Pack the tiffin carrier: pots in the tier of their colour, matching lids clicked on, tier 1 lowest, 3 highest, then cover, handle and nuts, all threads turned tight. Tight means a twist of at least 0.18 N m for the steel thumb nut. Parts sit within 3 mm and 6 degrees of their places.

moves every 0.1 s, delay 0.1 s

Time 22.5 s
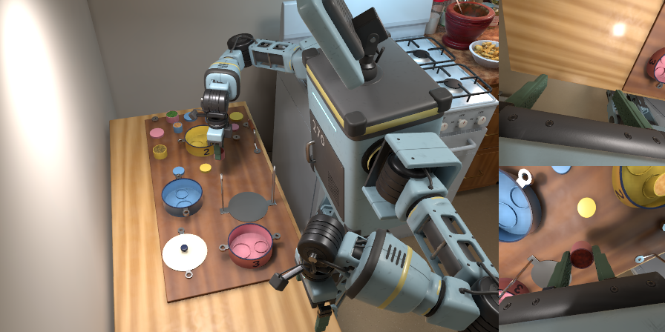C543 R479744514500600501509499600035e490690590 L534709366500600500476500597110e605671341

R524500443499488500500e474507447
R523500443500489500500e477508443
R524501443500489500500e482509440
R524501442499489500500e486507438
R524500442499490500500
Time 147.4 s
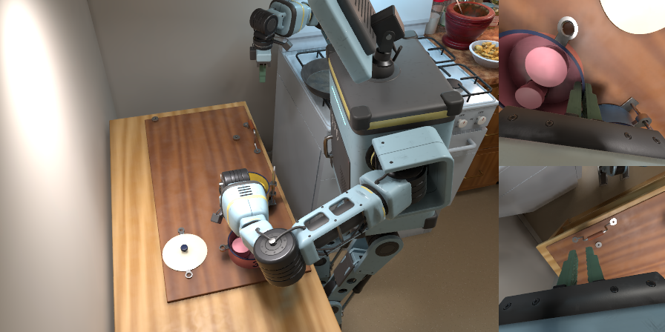C543 R512710587500600500502500400016e572670633 L492764456500600501438499579004e518693384

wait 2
L500488500
L500474500
L499458500
L500448500
L499442500e495469498
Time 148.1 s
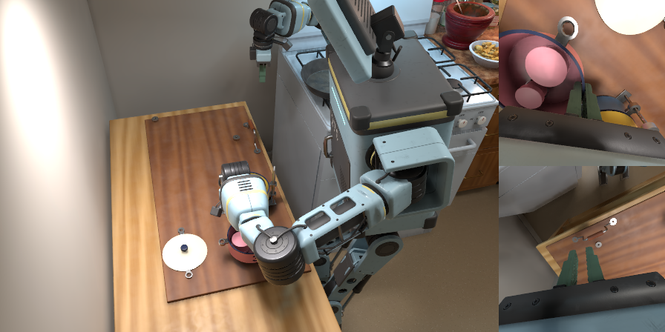C543 R512710587500600500502500400016e572670633 L492750456499600501438499579004e517686383

L499443500e496469500
L500449500499503499500e497473501
L500457501499509500500e498477502
L502471502499519500500e498485503
L502481503500528499500e498491503
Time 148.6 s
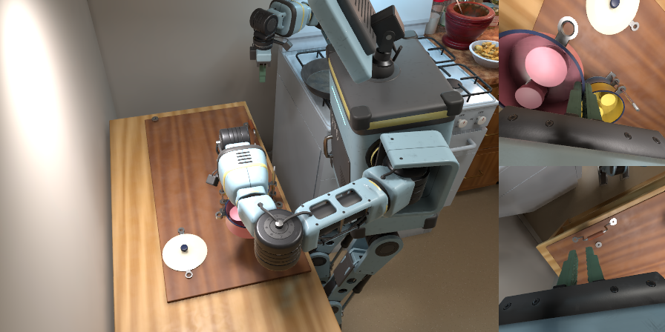C543 R512710587500600500502500400016e572670633 L492723456499600501447499585004e516673383

L503489504500532499500e497495504
L503491505500533500500e497496504
L504493505499533500500e498496505
L504494505499533499500e498497505
L504495505499533499500e498498505
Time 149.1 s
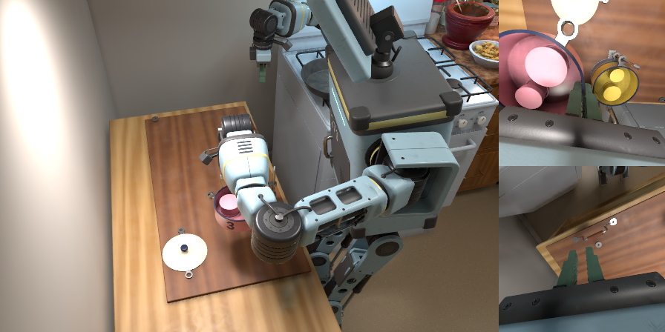C543 R512710587500600500502500400016e572670633 L494718458500600500505500600004e515671385

L504497506499532500500e497499505
L504496506500532500500e497499505
L505497506500533500500e497499505
L505497506499533500500e498499505
L505497506499533500500e498499506
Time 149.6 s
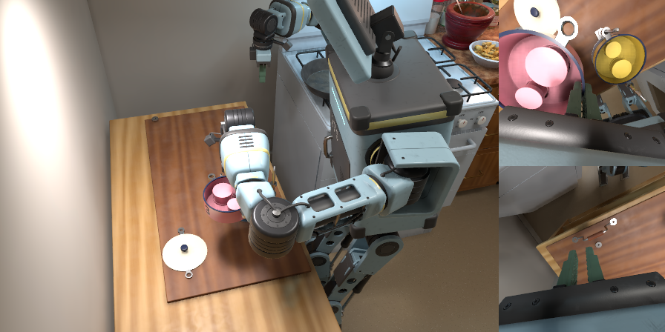C543 R512710587500600500502500400016e572670633 L496716462500600500568500574004e513671387

L505498507500533500500e498500505
L505500507500533500500e497501505
L505499506500532500500e497500505
L505499506500532500500e498500505
L505499507500533501500e498501506
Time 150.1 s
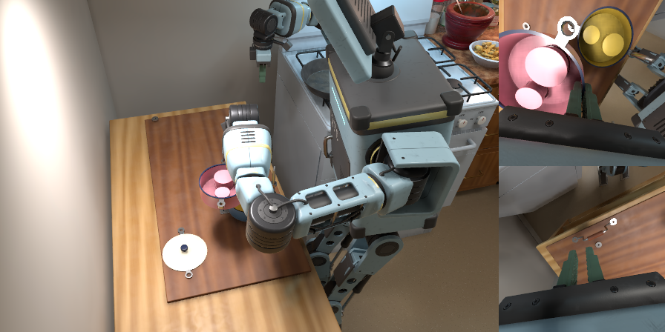C543 R512710587500600500503500400016e572670633 L499716465501600500597499526004e512671390

L505499507500533501500e498501506
L505501506500533500500e497501505
L505500506500533500500e498500505
L505500507500533501500e498501506
L505500507500533501500e498501506
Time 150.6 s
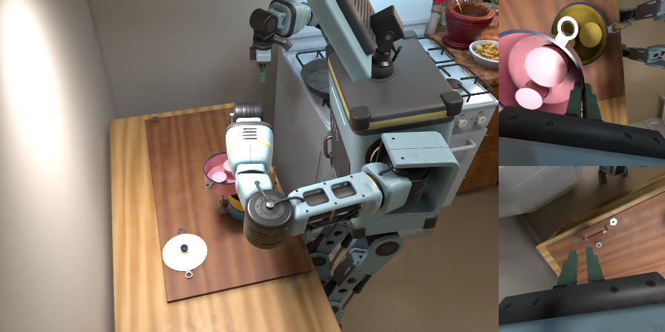C543 R512710587500600500502500400016e572670633 L501716469501600500593499464004e511672394

L506502508500533500500e497502507
L507501510501531500500e497501508
L510501513501524501500
L511502514501516501500
L507501510500508500500
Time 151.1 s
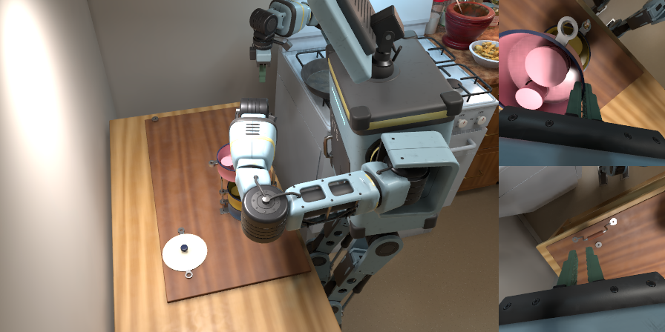C543 R512710587500600500502500400016e572670633 L506717475500600500561500421004e509673399

hold
L500499500501500500500
hold
R500500500 L501501499
L505508495
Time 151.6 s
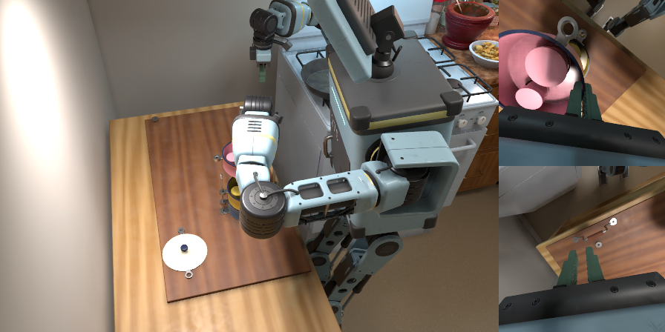C543 R512710587500600500502500400016e572670633 L507718476500600500557500418004e509673400

L508515490501499501500
L507518491
L503517495500499500500
L501515499500499500500
L500512501
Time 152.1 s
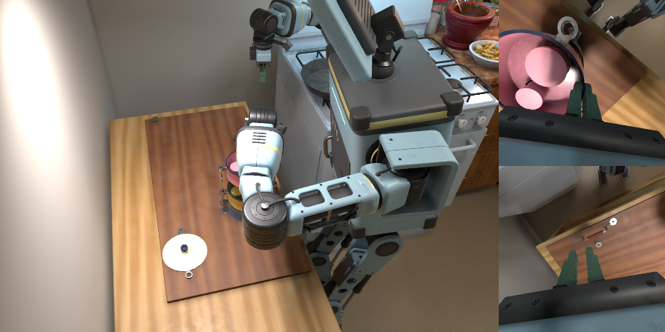C543 R512710587500600500502500400016e572670633 L510727473500600500559500419004e510679396

L500510500
L500511500
L500511500
L500510500
L500510500
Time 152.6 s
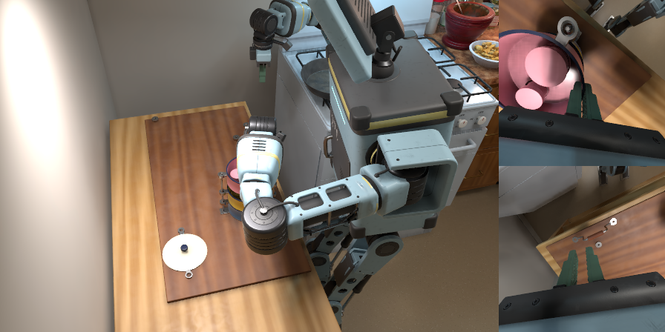C543 R512710587500600500502500400016e572670633 L510733473500600500559500419004e510682396

L500511500
L500511500
L500509500
L500505501
hold
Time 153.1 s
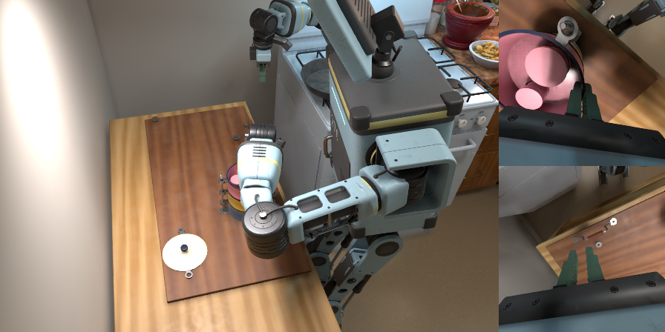C543 R512710587500600500502500400016e572670633 L509738473500600500559500419004e511685396

hold
L500500500500500500511
hold
hold
hold
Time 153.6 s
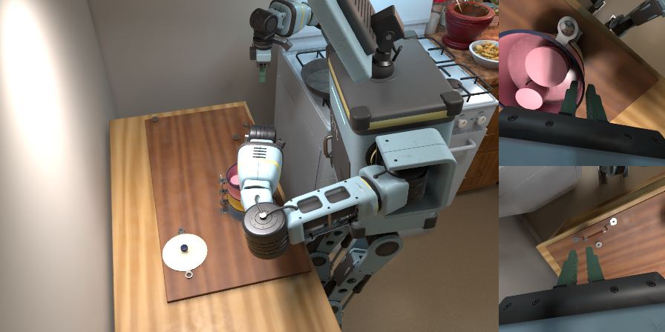C543 R512710587500600500502500400016e572670633 L510739473500600500559501419015e511685396

L500498500
L500488500
L496477498500500500524
L478476489500502500500
L460482479500504500500
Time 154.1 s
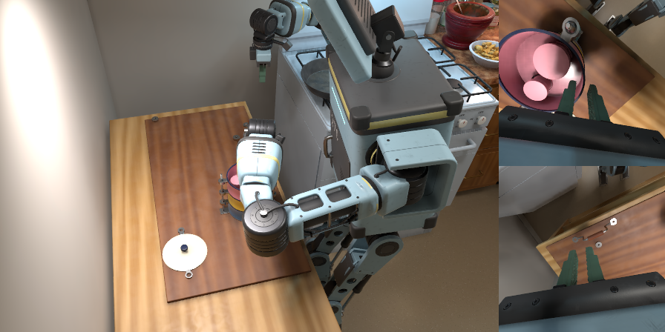C543 R512710587500600500502500400016e572670633 L503730470499600500557501418039e511681394

L450494474500507499500
L446506473500510500500e505496487
L447517473500512500500
L448524474500513500500
L451532476500514500500
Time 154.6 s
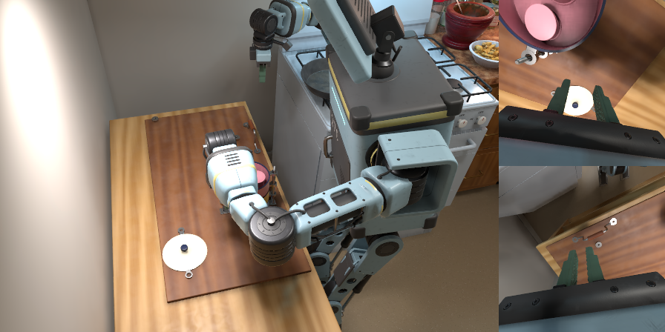C543 R512710587500600500502500400016e572670633 L475737454501600501539500408039e514681388

L453535477499513501500
L455537478499511501500
L458536479500509501500
L468530484500505501500
L479521489500502501500
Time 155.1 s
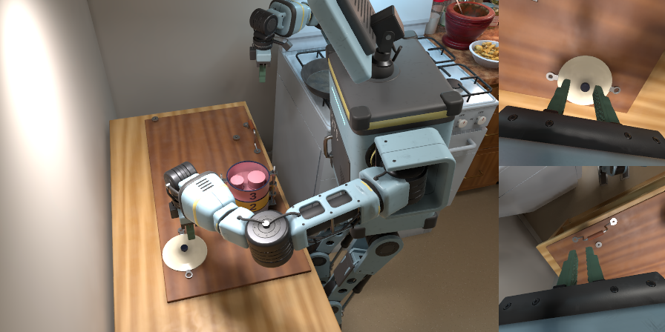C543 R512710587500600500502500400016e572670633 L454754443501600500525500403039e512689393

L490511496
L497504499
hold
hold
L501508497
L501515494500499500500
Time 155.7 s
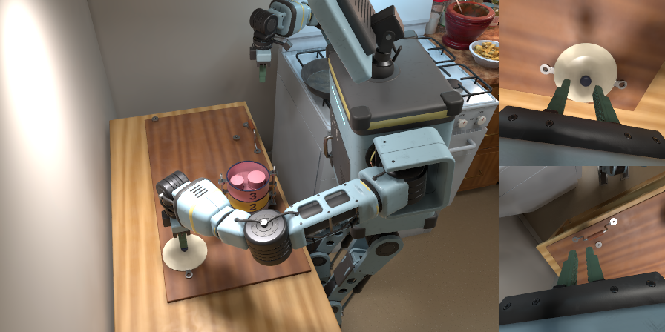C543 R512710587500600500502500400016e572670633 L452756442500600500524500403039e512690395

L501519495e501506500
L500518498
L501516500
L500511500
L500505500
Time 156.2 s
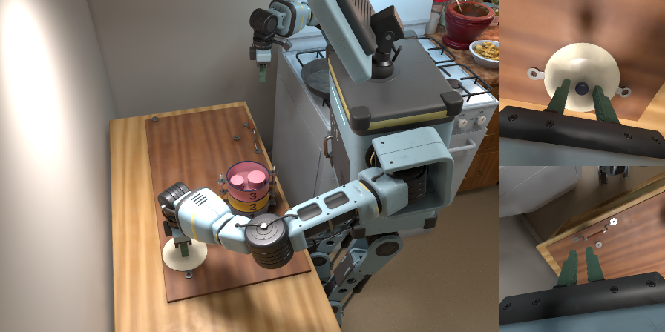C543 R512710587500600500502500400016e572670633 L453765440500600500525500403039e513694395

hold
hold
L500500500500500500473
hold
hold
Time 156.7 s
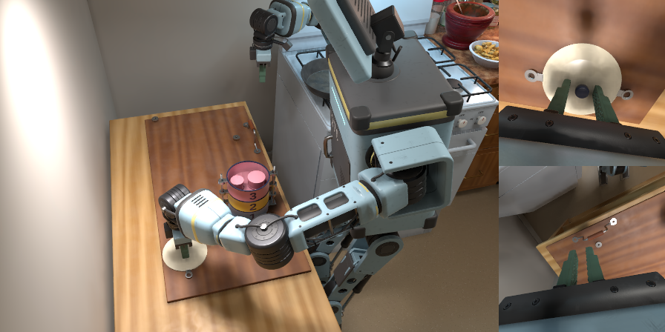C543 R512710587500600500502500400016e572670633 L453766440500600500525500403023e513694395

hold
hold
hold
L500488500
L500474501
L501457502500499500500
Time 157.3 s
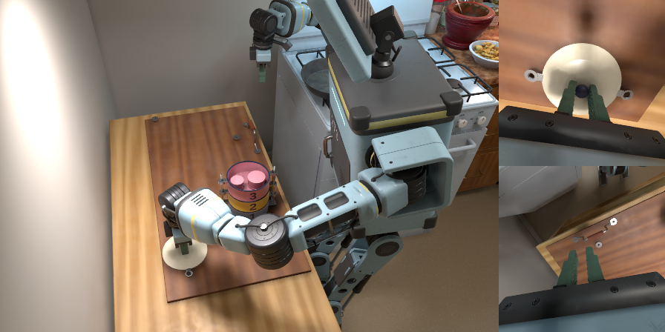C543 R512710587500600500502500400016e572670633 L453761441500600500525500403020e513692394

L505448504500496500500
L511446509500484500500e499473492
L517451514500472500500e499475495
L518459515500463500500e499481497
L519466516500458499500e498487500
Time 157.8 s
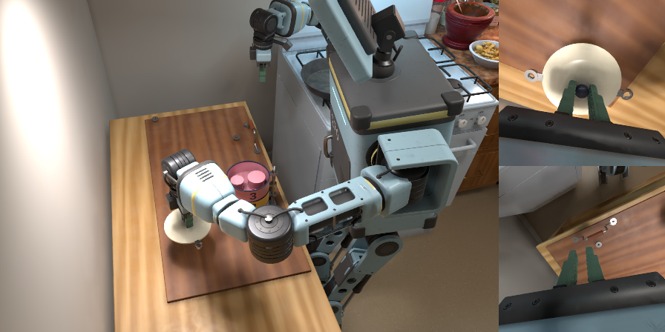C543 R512710587500600500502500400016e572670633 L460733447499600500566501425020e513679390

L519469517500457499500e497488502
L520470519500457500500e497487503
L523473521500457500500e497489506
L525477524500457500500e497491509
L528482530500459500500e495492514
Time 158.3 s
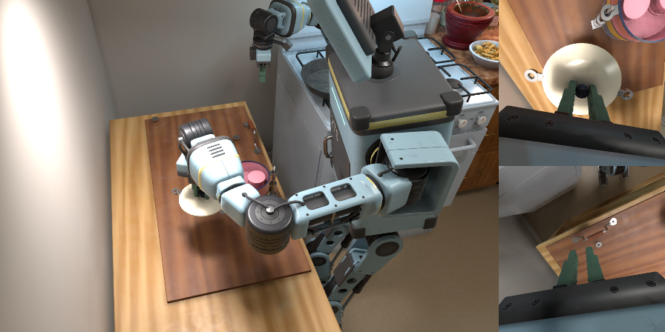C543 R512710587500600500502500400016e572670633 L473718459499600500600501496020e511673392

L533488536500464499500e493494519
L536493542500478499500e492496524
L538497545500491500500
L538504545
L535509543
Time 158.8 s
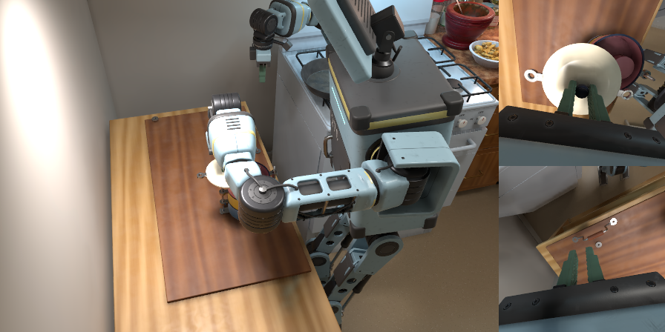C543 R512710587500600500502500400016e572670633 L492717483500600500597500523020e507672406

L527509533
L518506523
L509503511
hold
hold
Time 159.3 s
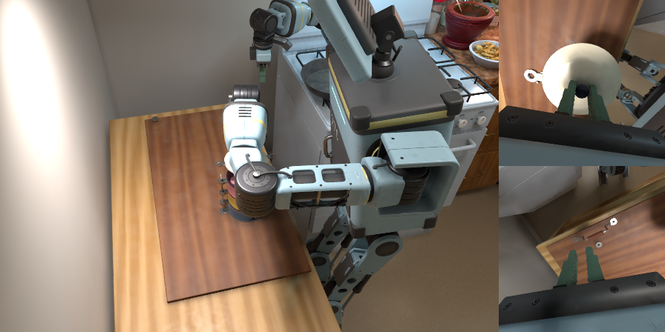C543 R512710587500600500503500400016e572670633 L499719491500600500597500523020e505674415

hold
L500499498
L501500495
L502500493
L502500493
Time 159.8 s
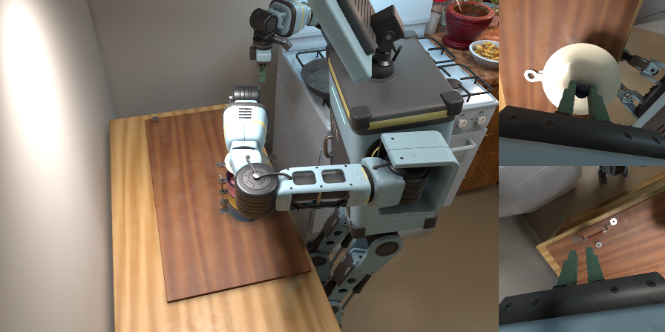C543 R512710587500600500502500400016e572670633 L499719490500600500597500523020e506674413

L501501493
L501502494
L501503495
L501504495
L501505497
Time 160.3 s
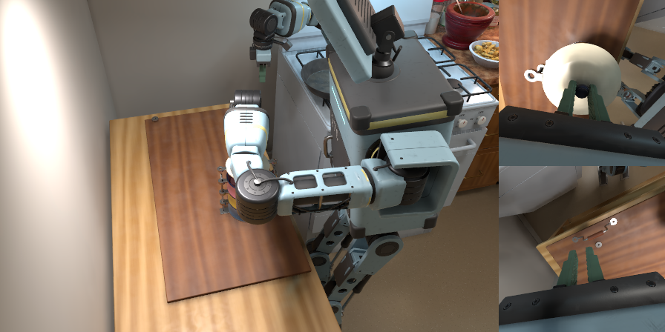C543 R512710587500600500502500400016e572670633 L500721487500600500597500523020e506675410

L501505498
L500506499
L500506500
L500507500
L500507500501500499500
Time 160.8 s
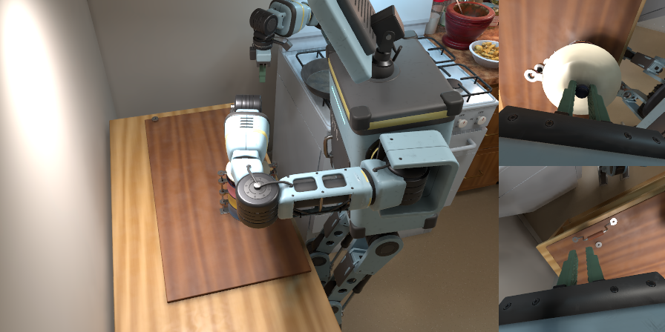C543 R512710587500600500502500400016e572670633 L500724486500600500597500523020e506677410

L500506500
L500506500500500500500
L500506500
L500506500
L500506500
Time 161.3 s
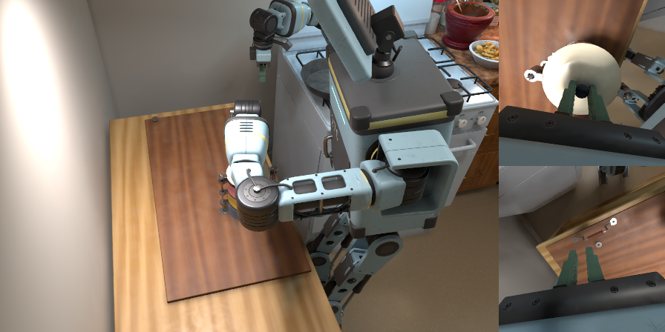C543 R512710587500600500502500400016e572670633 L500728486501600501597499523020e507679409

L500506500
hold
L500501500
hold
hold
R497510499500505500521 L500501500500500500514
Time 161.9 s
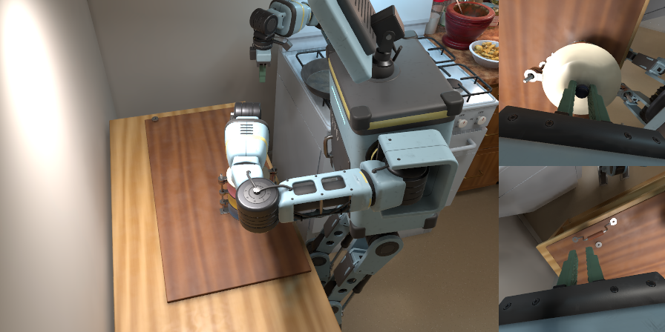C543 R512710587500600500502500400016e572670633 L500729486500600501597499523020e507680409

R494521497500512500500 L501501498
R493526495500523500500 L502499490e501496489
R492528495500534500500 L504496478
R492528495500539500500 L507493462
R493527495500540500500 L510491451
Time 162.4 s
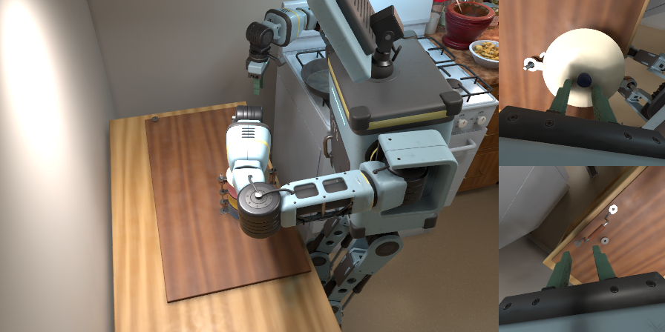C543 R508725585501600500449501414037e568672632 L503727474500600501597500523034e509678400

R493526495500541500500 L512490445
R492526495500541500500 L512489443
R492528496500540500500 L512490443
R492530496500537500500 L511490443e535491448
R493528496500525500500 L512490443
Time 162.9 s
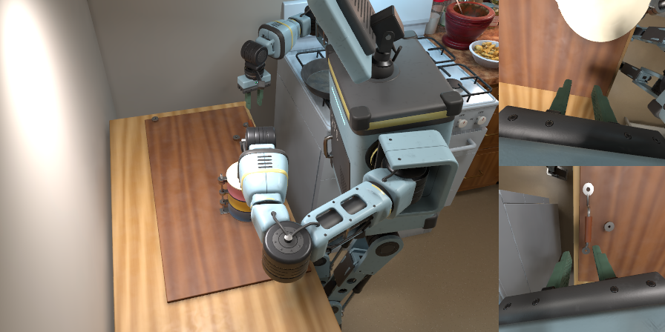C543 R504740582501600500406501465037e562675631 L509722446500600501597500523034e524676370

R494522496500511500500e490502498 L512489443
R497512498500504500500 L512489443
L512490443
L512491443
L512490443
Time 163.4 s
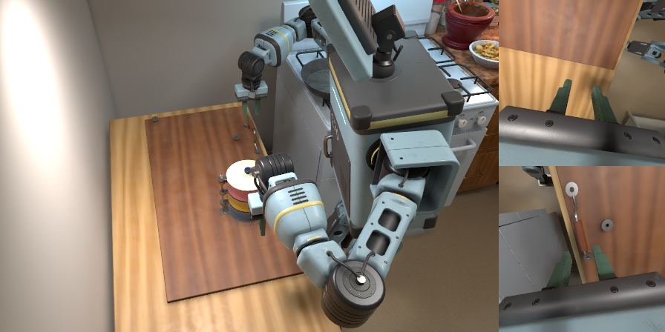C543 R502746581501600500403501475037e559676630 L517717415500600501597500523034e554672348

L511490444
R500500500 L511490444
L511490445
L511491448
L509493460
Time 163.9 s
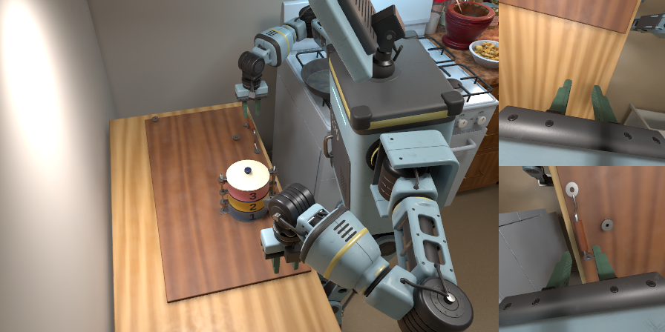C543 R502746581501600500403501475037e559676630 L524711385500600501597500523034e586670341

L506495473
L502497486
hold
hold
hold
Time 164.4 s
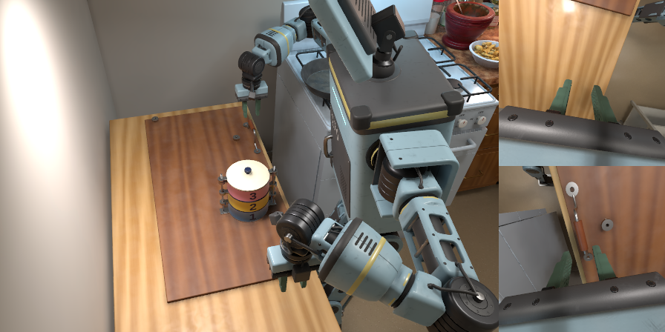C543 R502746581501600500403501475037e559676630 L525710377500600500597500523034e592670341

R499508500
R497517500500500501500
R498522501
R499521501
R500517500
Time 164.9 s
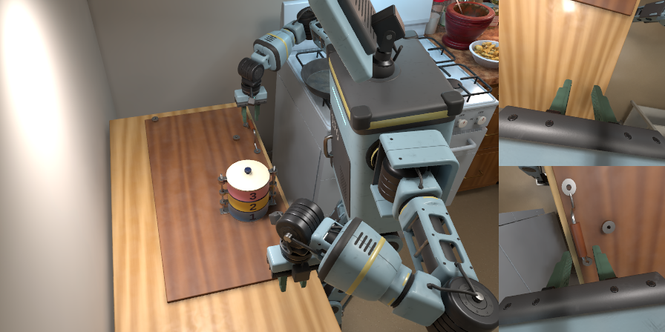C543 R502755582500600501403500475037e558678630 L525710377500600500597500523034e591670341

R500511500
R500505500
hold
hold
R500500500500500500471
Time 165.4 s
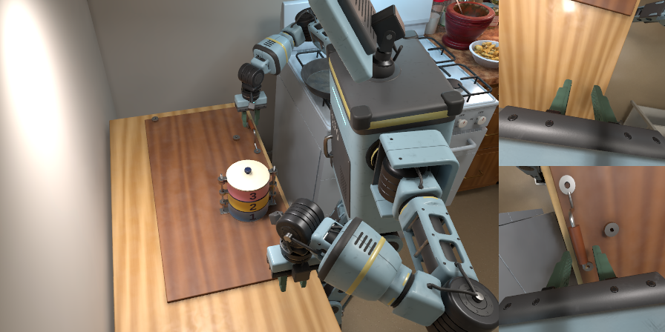C543 R502757582500600501403500475037e557678630 L525710377500600500597500523034e591670341

hold
hold
hold
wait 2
R499491494
R499482485500499500500
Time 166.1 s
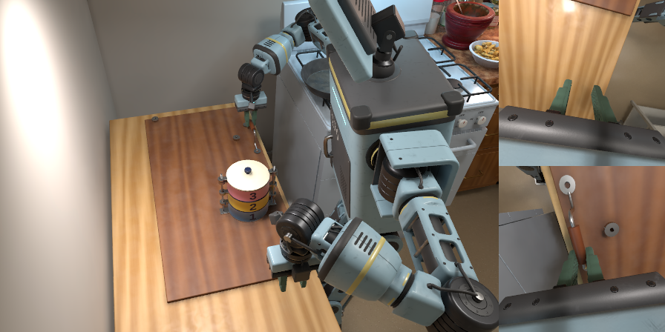C543 R502757581500600501403500475015e557678629 L525710377500600500597500523034e591670341

R498476470500494500500
R498473456500487500500
R497472448500479499500e460498485
R496473446500471499500
R496474447500467500500
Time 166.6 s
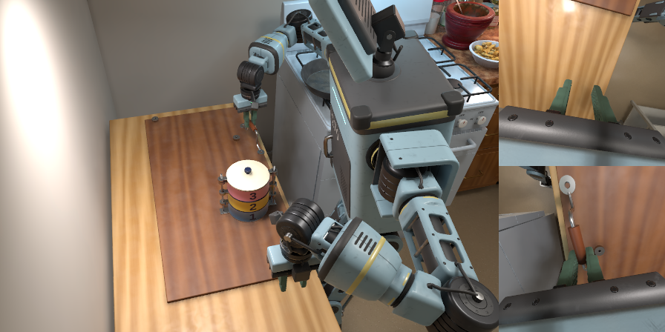C543 R500743560500600501412500452015e540678622 L525710377500600500597500523034e591670340

R497474446499464500500
R497473446499464500500
R496474446500464500500e455488461
R496474446500464500500
R496474446500464500500
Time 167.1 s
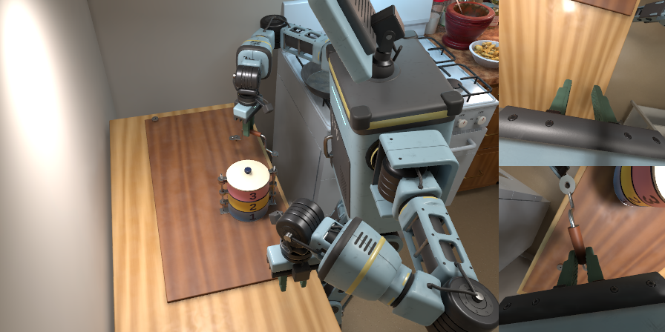C543 R499728530500600501463501407015e515673602 L525710377500600500597500523034e591670340

R496474446499466500500
R496474446499468501500
R496475447500475501500e476484450
R496476450500483500500e481483451
R497481461500491500500e488487462
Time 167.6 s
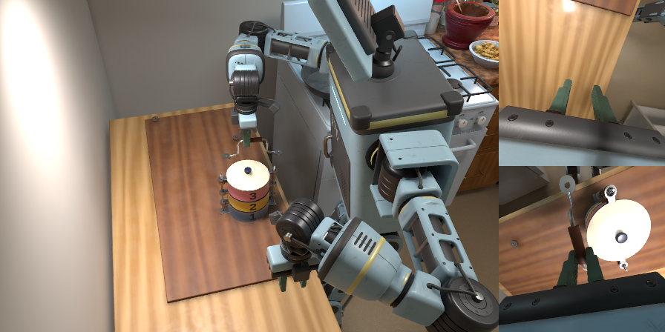C543 R497714500500600500518500402015e501666574 L525710377500600500597500523034e591670341

R498487474
R499493487
R500498497499500500500
hold
hold
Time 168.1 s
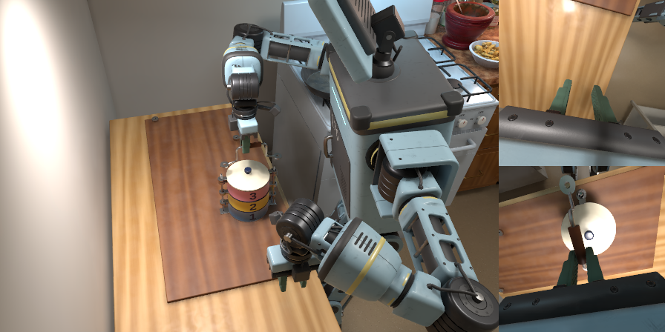C543 R497709490500600500524500403015e499664567 L525710377500600500597500523034e591670340

R498500497
R497500494
R496501493500501500500
R497501493
R497502494
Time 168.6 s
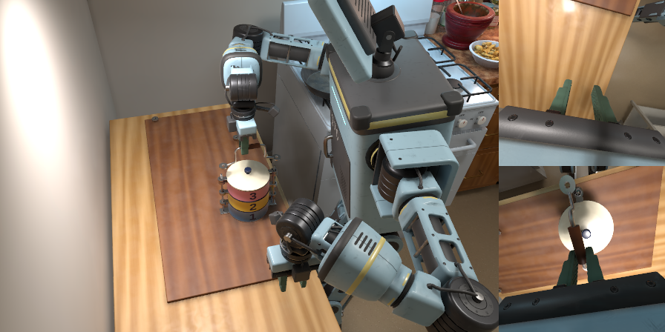C543 R496709488500600500523500403015e499664564 L525710377500600500597500523034e591670341

R497503494500501500500
R498505495
R498506497
R499507499
R500507499
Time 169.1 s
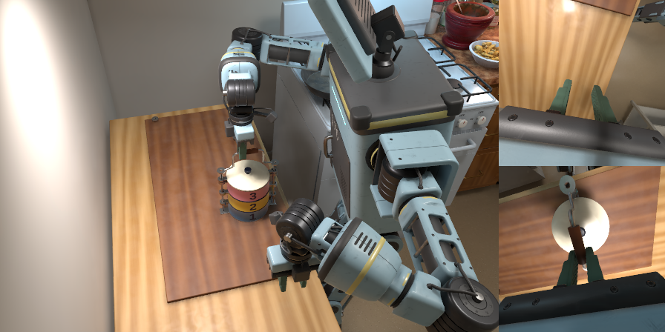C543 R494712485500600500522500402015e498665562 L525710377500600500597500523034e591670341

R500507500
R500508500
R500508500
R500507500
R500507500
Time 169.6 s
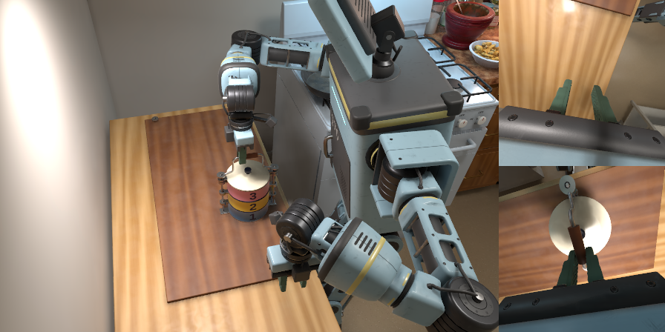C543 R494716485500600500522500402015e498668562 L525710377500600500597500523034e591670341

R500507500
hold
hold
hold
R500500500500500500515
hold
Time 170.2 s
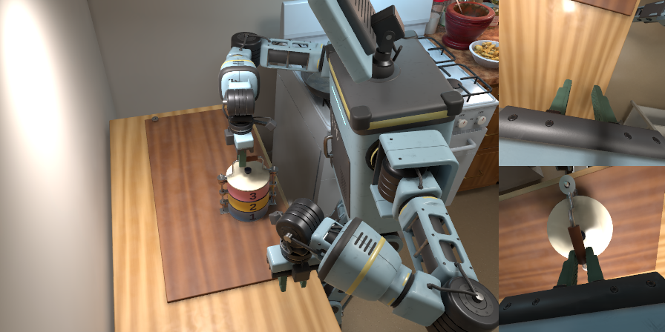C543 R494718485500600500522500402015e498669562 L525710377500600500597500523034e591670341

hold
hold
R500494500
R500482501
R496475512500501500515
